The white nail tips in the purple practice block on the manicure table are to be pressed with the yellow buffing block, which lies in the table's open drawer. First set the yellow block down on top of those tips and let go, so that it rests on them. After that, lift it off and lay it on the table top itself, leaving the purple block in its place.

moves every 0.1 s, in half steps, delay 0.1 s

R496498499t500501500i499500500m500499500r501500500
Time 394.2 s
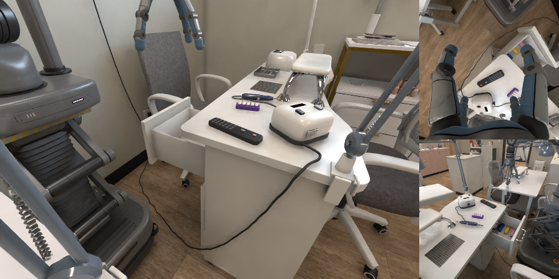C532 R481510356500600500549500587126t500427623i572500623m500572623r428500623e414448367

R495504507498496502500t500512500i488500500m500488500r512500500
R496514521499492504500
R494528536497488507500t500510499i490500499m500490499r510500499
R492536546494484509500t500507499i490500499m500490499r510500499
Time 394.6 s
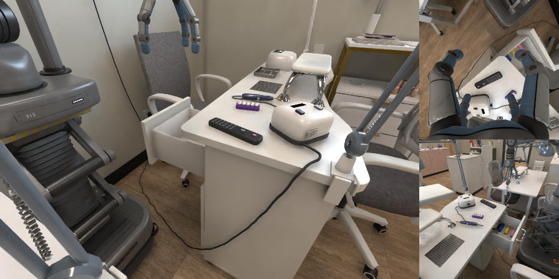C532 R481512359498600499545502589110t500438624i561500624m500561624r439500624e414448368

R491542552492480510500t500506500i489500500m500489500r511500500
R494544554492480510500t500505500i488500500m500488500r512500500
R491542552494480509500t500506500i488500500m500488500r512500500
R491542552494480509500t500507500i488500500m500488500r512500500
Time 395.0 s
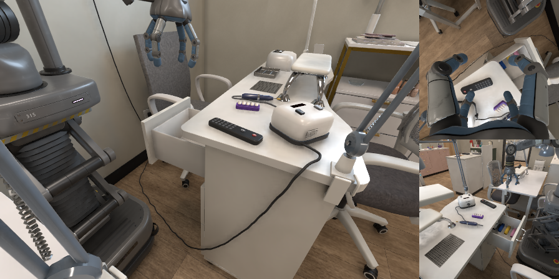C532 R479522370491599492532510594090t500446623i549500623m500549623r451500623e417450374

R491542552492480510500t500508500i488500500m500488500r512500500
R494542554492482510500t500508500i494500500m500494500r506500500
R494542554491482508500t500509500i495500500m500495500r505500500
R492544554491480508500t500512500i496500500m500496500r504500500
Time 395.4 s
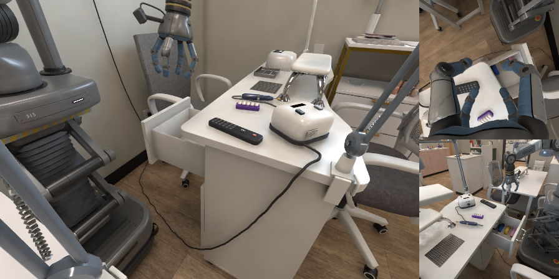C532 R478532383485597483515519597067t500457623i537500623m500537623r463500623e422456382

R491544552491480508500t500504500i492500499m500492499r508500499
R493544550491482506500t500514496i476500492m500476492r524500492
R495546548491482506500t500505499i493500498m500493498r507500498
R494550546491482506500t500501501i506500502m500506502r494500502
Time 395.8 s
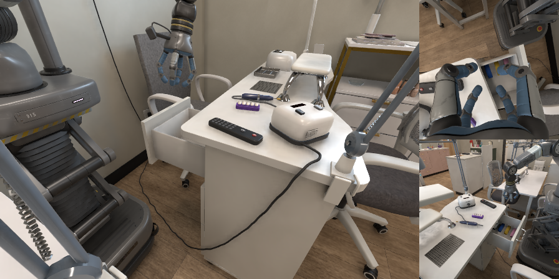C532 R477541392483595475502526597041t500468621i523500620m500523620r477500620e425460388

R494554542491484506500
R495556538491486506500
R496560533493486503500
R495566529493486503500
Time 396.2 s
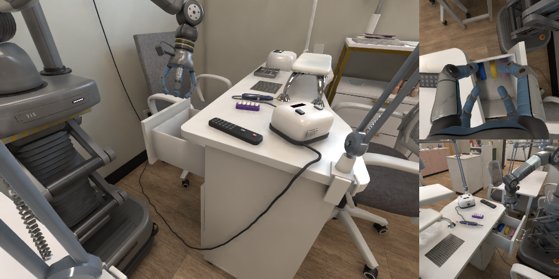C532 R476555402482592465488533594053t500466623i533500623m500533623r467500623e430472398

R498570523493488503500
R499574516494488501500
R499576508496490501500
R498574502496492501500
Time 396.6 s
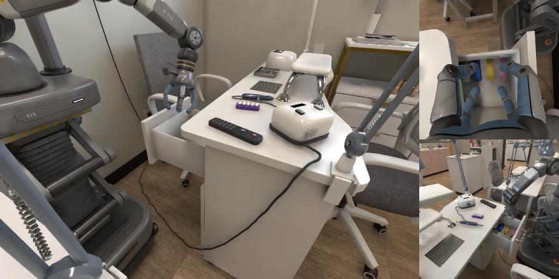C532 R476570405483590460480537591054t500466623i533500623m500533623r467500623e432482402

R499576496496494501500
R501576494496494501500
R502572491
R501568492498496500500
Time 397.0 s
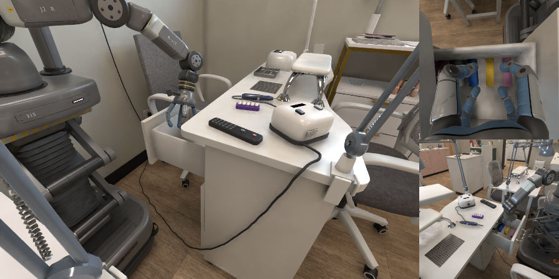C532 R477588404483588456475539589054t500466623i533500623m500533623r467500623e435500405

R501556492
R499538494
R499520496500498498500
hold
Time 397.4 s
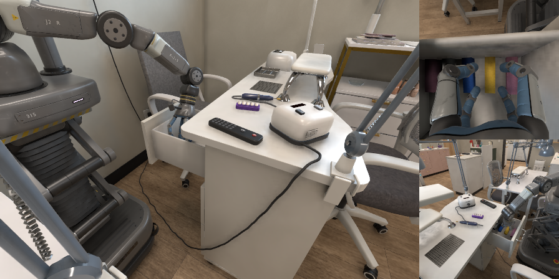C532 R477597403484588455474540588054t500466623i533500623m500533623r467500623e435509404

hold
hold
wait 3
R496494499
hold
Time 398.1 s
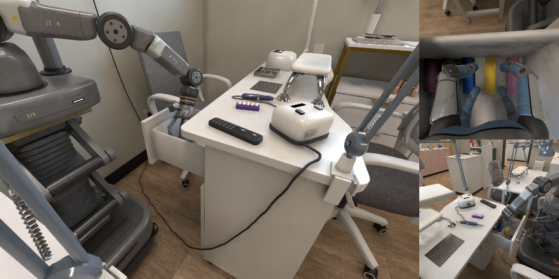C532 R477598403485588455473540588054t500466623i533500623m500533623r467500623e435509404

hold
R498500498
R497510496
R497520493
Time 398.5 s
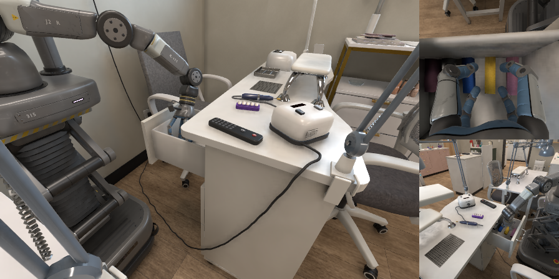C532 R477598403485588455473540588054t500466623i533500623m500533623r467500623e435509404

R496528489500502500500
R494532487
R492534489
R492532491t500506500i493500500m500493500r507500500
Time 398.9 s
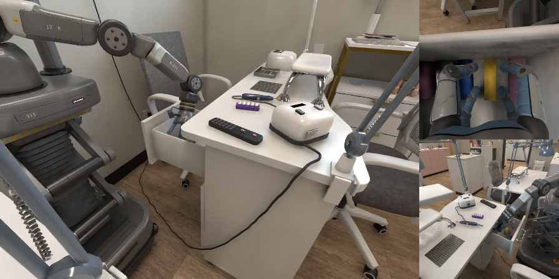C532 R477605401484588455474540588054t500466623i533500623m500533623r467500623e435516403

R495524493t500504499i497500499m500497499r503500499
R495516493t500506499i492500498m500492498r508500498
Rt500505500i494500500m500494500r506500500
R498500498i496500500m500496500r504500500
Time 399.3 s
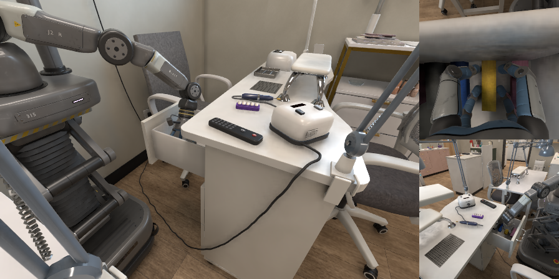C532 R476610400484588455474540588044t500471623i528500623m500528623r472500623e434520402

Rt500504501i497500501m500502501r498500501
Rt500501500i499500500m500498500r502500500
Rt500503498i494500498m500493498r507500498
Rt500503498m500492497r508500497
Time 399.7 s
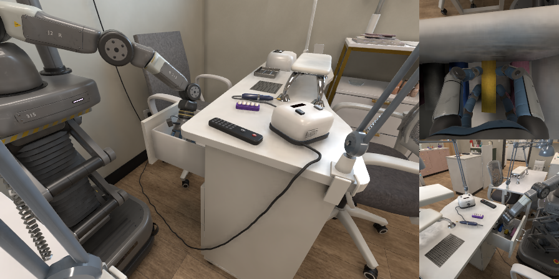C532 R476610399484588455474540588037t500476623i524500623m500526623r474500623e434520402

Rt500504499i494500498m500491498r508500498
Rm500492498
Rm500493498r507500498
R500486502
R503468506
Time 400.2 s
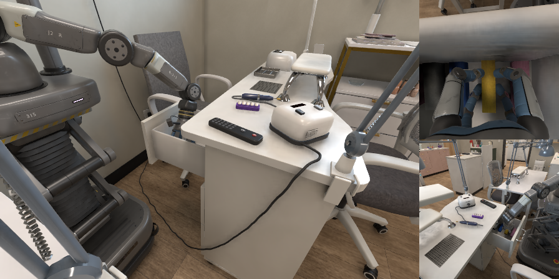C532 R476610400484588455474540588031t500480622i519500621m500524623r476500623e434520402

R504446511
R505428515
R503412516
R500398512
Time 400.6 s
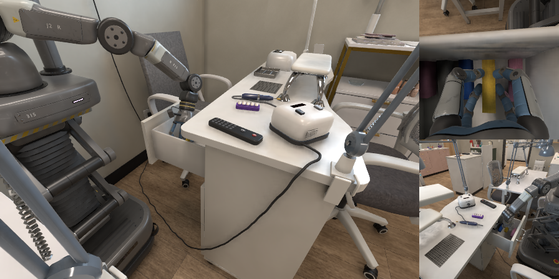C532 R477600402484588455474540588030t500480622i518500621m500523623r477500623e435511404

R498396509500492500500
R495406507500480500500
R497422505498470502500
R499436504498464502500
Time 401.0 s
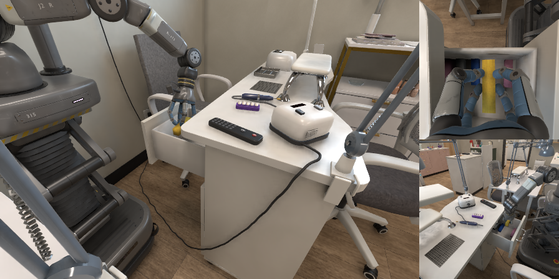C532 R477580404488588454468540586030t500480622i518500621m500523623r477500622e434490405

R500444502500462500500
R500448502500462500500
R498448502500462500500
R499448504500462500500
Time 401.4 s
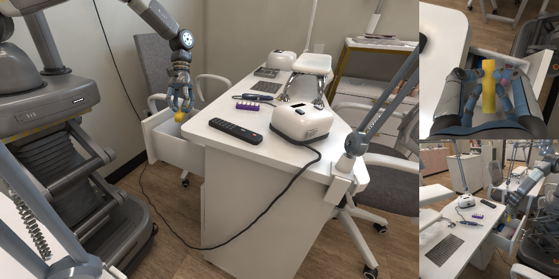C532 R478566405502588452443540572030t500480622i518500621m500523623r477500622e428474405

R501448504500462500500
R503450504500462500500
R507452503498462500500
R511456504498462500500
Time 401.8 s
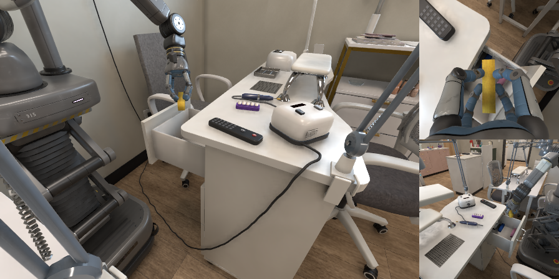C532 R479557406514588454427540556030t500480622i518500621m500523623r477500622e423466404

R519460505498462498500
R527464505495462497500
R535472504493464497500
R544480506493464497500
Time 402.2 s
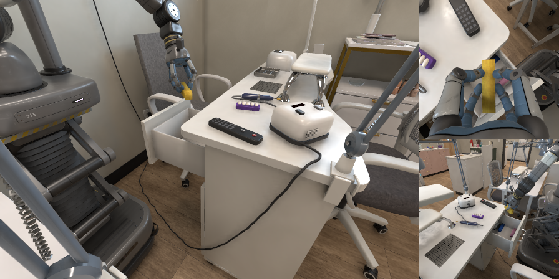C532 R483548407527587458415542532030t500480622i518500621m500523623r477500622e419460402

R543488504495470497500
R537492503495478497500
R523496502497486496500
hold
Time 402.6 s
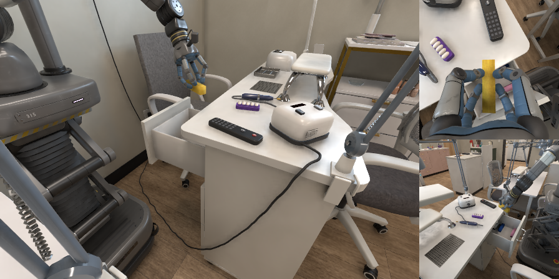C532 R493546408537584462411544511030t500480622i518500621m500523623r477500622e421461402

R500498498
hold
hold
hold
R512498500498494498500
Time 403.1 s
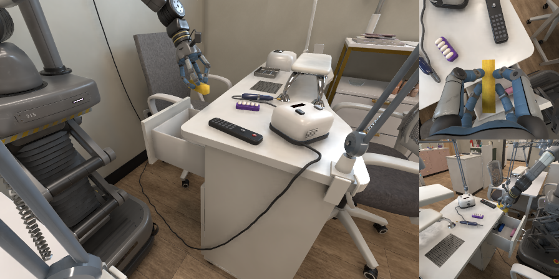C532 R494546408539584462411545508030t500480622i518500621m500523623r477500622e421462401

R533500502495486497500
R553502502495476495500
R566504504493468493500
R574502505492464491500
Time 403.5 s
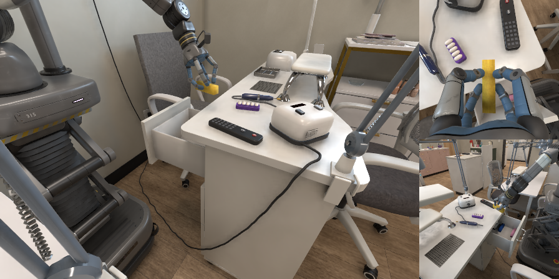C532 R505547409548581466413548492030t500480622i518500621m500523623r477500622e425467401

R576502504494464489500
R576504504494464489500
R574504505494464489500
R574504505496464489500
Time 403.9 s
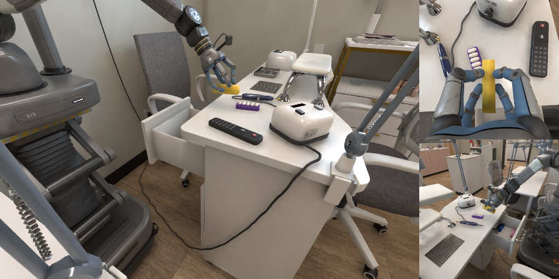C532 R522548410561576476421552467030t500480622i518500621m500523623r477500622e431475400

R570504503498466488500
R559508501498472490500
R547512501499478492500
R531522500499486494500
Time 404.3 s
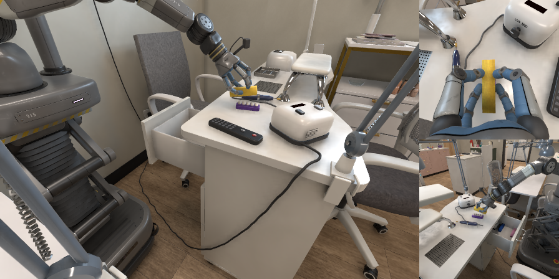C532 R535550411568572487432556452030t500480622i518500621m500523623r477500622e435483397

R516528499
R507526497
R504518497
R502508498
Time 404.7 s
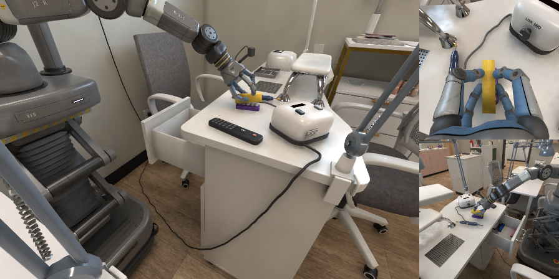C532 R539556411570571490435557449030t500480622i517500621m500523623r477500622e437491396

hold
hold
hold
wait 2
R496498501
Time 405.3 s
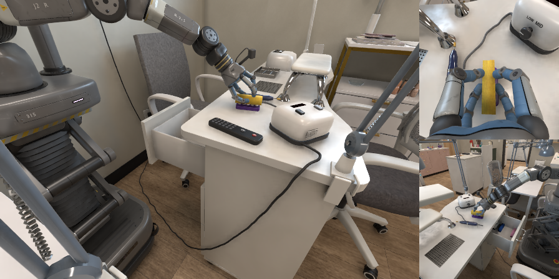C532 R539556411570571490436557449029t500480622i517500621m500523622r477500622e438493396

R496498501500498498500t500497500i503500501m500498499r502500499
Rt500491501i510500502m500505500r495500500
R496496499t500487502i515500503m500510501r490500501
R496486499i513500502m500511501r490500501
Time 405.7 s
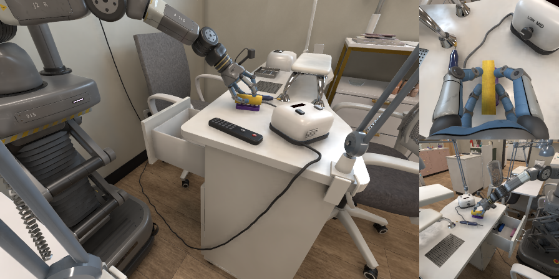C532 R539557411571570490436557448037t500475622i523500622m500525622r475500622e438493396

R496472499t500494500
R492462499i504500500m500504500
R488462500m500501500
R488468502
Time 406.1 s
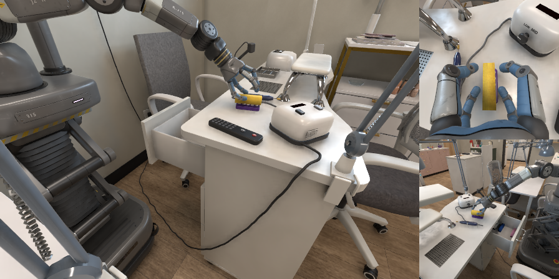C532 R538551411571570490436557448054t500466623i533500624m500534623r467500623e437488396

R492476501
R494486501
hold
hold
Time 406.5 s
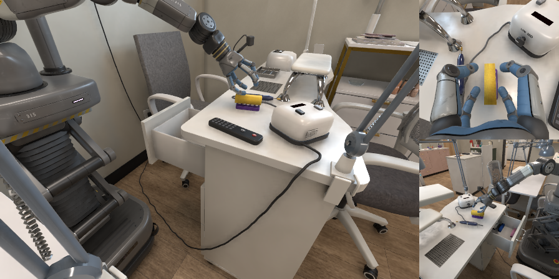C532 R537548412571570490436557448054t500466623i533500623m500534623r466500623e436484396

R498496498
R498498498
R504508497
R508518499502498502500
R509526496
R511528496t500505501i493500500m500494500r506500500
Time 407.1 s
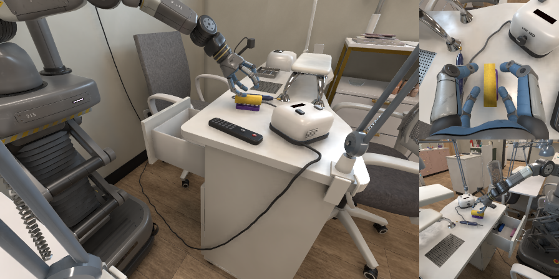C532 R538550411570571491436557448054t500466623i533500623m500534623r466500623e436487396

R509522496t500511501i488500500m500488500r512500500
R506514497t500507500i494500500m500494500r506500500
Rt500505498i492500498m500492498r508500498
R498500498t500504498i493500497m500493497r507500497
